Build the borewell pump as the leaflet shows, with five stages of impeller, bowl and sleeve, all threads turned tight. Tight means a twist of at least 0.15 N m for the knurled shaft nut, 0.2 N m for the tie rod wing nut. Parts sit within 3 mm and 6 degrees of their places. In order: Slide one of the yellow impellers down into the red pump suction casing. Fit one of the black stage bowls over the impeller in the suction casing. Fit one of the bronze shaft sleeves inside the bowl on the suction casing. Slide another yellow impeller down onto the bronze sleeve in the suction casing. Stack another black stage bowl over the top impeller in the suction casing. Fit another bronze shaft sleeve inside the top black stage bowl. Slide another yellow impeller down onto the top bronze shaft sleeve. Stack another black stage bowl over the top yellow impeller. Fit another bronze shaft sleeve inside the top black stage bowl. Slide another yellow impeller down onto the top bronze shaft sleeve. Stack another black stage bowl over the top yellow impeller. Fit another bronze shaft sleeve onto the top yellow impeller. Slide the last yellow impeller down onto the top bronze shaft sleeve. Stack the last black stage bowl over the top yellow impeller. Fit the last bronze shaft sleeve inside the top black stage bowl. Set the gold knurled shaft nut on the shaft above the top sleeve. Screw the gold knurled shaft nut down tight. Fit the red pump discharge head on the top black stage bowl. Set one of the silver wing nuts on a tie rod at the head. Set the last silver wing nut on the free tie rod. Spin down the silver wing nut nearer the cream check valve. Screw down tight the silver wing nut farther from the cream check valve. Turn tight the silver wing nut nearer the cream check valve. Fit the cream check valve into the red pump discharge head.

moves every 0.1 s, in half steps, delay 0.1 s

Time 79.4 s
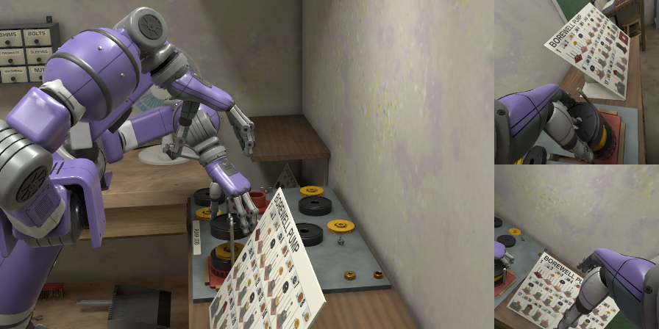C519 R485581497500600500599500510096t515488623i521606624m504606625r487607622e421567440 L488647562499600500424499565089t515504625i524399626m506400625r490458556e456606653

L500544500
L500530500
L500520500
L500516500
hold
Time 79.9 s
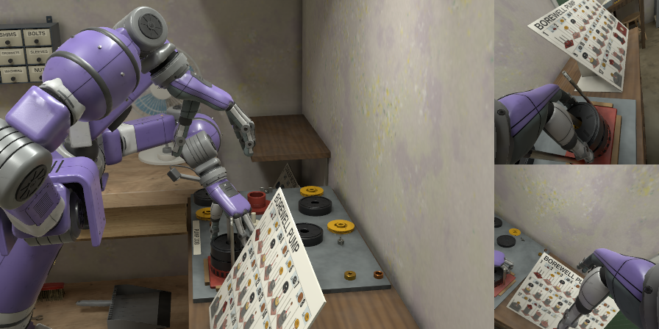C519 R485581497500600500599500510096t515488623i521606624m504606625r487607622e421567439 L488658562499600500424500565089t515504625i524399626m506400625r490458556e456613653

Lt501488502i499507502m500505501r500499500
Lt500496501i500502501m500502501r500499500
Lt500501500i500499500m500499500r500501500
Lm500498500r500501500
Lt500501500i500499500m500498500
Lt500501500i500498500m500497500
Lt500502499m500496499
Lt500502499i500498499
Li500499500m500498500
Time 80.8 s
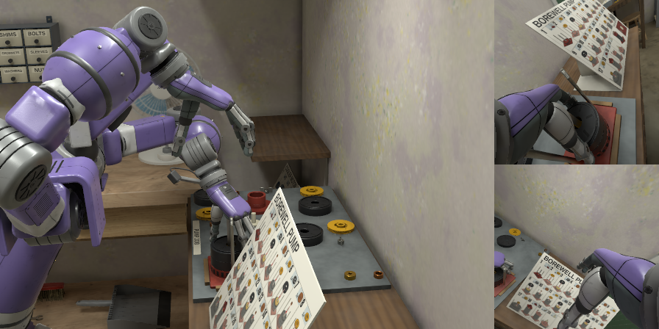C519 R485581497500600500599500510096t515488623i521606624m504606625r487607622e421567439 L488659562499600500424500565096t515508624i524396625m506396626r490458556e456613653

L500500500t500503499i500499500r500501505
hold
Lr500500506
Lt500502500r500501505
Lr500501504
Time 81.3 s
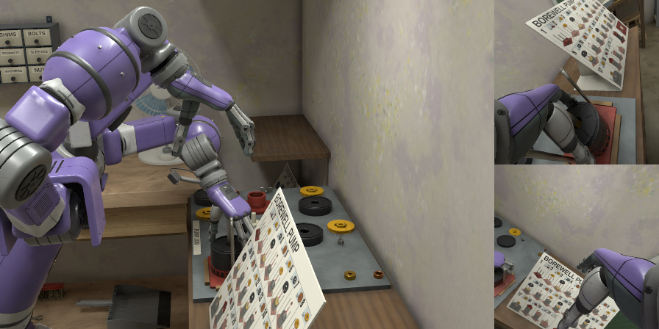C519 R485581497500600500599500510096t515488623i521606624m504606625r487607622e421567439 L488659562499600500424500565096t515511623i524395624m506394626r490459561e456613653

Li500499500r500501503
hold
hold
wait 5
L500486500
L500466500
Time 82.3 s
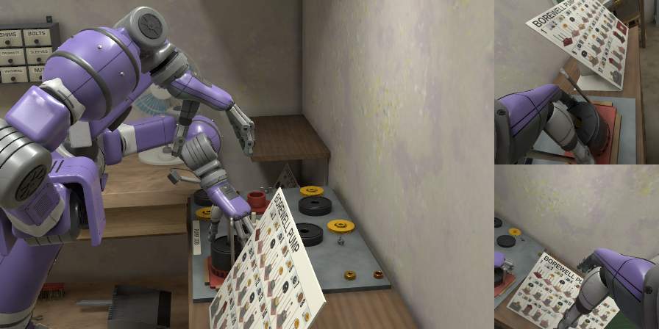C519 R485581497500600500599500510096t515488623i521606624m504606625r487607622e421567439 L488659562499600500424500565096t515512623i524395625m506394626r490460566e456613653

L500438500e499456497
L500414500t500493502i500503501m500502500e500446494
Re502504501 L500402500t500487502i500509501m500508500e497446495
L498404506t500485501i500512500m500511500e493450496
L492412531t500489500i500510500m500511500
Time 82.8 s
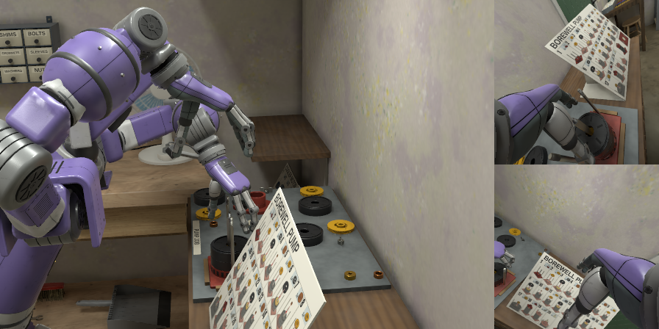C519 R485581497500600500599500510096t515488623i521606624m504606625r487607622e421567440 L488642562499600500424500565093t515506625i524400626m506397626r490460566e456603652

L486438558t500491499i500509499m500511499
L483470581500502500500t500489500i500511500m500512500
L481502595t500487500i500511500m500512500
L481528595t500488500i500512500m500512500
L481544588t500490500i500512500m500512500
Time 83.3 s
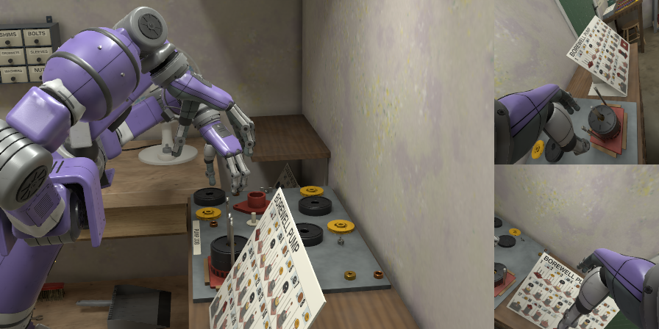C519 R485581497500600500599500510096t515488623i521606624m504606625r487607622e421567439 L485628579500600500424500565055t515487625i524418626m506416625r490460566e442601663

L481552586500502500500t500502500i500501500m500501500
L482556583t501496499i500503499m500503499r500500499
L482560583t500499500i500503500m500502500r500500501
L483558581502502501500t500496500m500505500
L482560583t500497500m500504500r500500501
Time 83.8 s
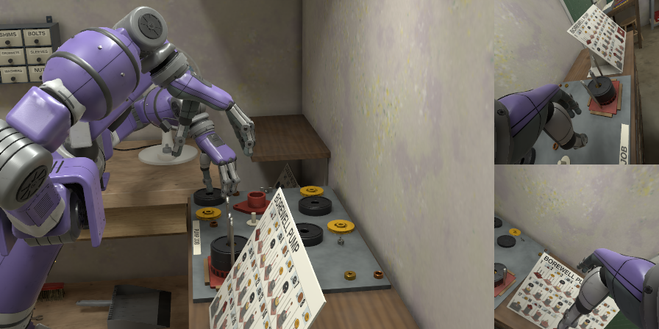C519 R485581497500600500599500510096t515488623i521606624m504606625r487607622e421567439 L479642602500600499425501566037t515479624i524428625m506425625r490460566e415611675

L483560581t500496500i500502500m500501500r500500499
L485562575t501490498i499505499m500504499r500500497
L487564563t500499500i500501500m500501500r500500499
L492556539t500502500i500499500r500500501
L495540515
